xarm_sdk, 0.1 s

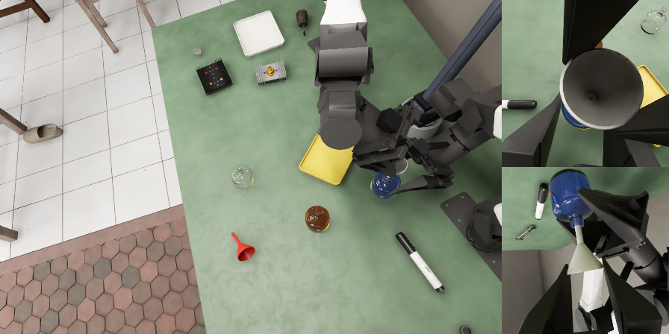R 203 126 192, -49 64 -59, -80 -60 2, 42. L 203 128 118, 71 -7 -70, -12 -99 -2, 54. Camera 471 314 789, -5 -47 -88, -89 42 -17
right.set_servo_cartesian([202.7, 126.4, 192.2, 178.4, 53.7, -54.7])
right.set_gripper_position(481)
left.set_servo_cartesian([202.8, 128.1, 117.9, -178.0, -45.9, -8.3])
left.set_gripper_position(614)

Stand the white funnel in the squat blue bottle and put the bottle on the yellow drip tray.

right.set_servo_cartesian([201.7, 126.0, 177.5, 179.2, 54.2, -54.1])
right.set_gripper_position(464)
left.set_servo_cartesian([202.8, 128.1, 117.9, -178.1, -45.9, -8.2])
left.set_gripper_position(559)
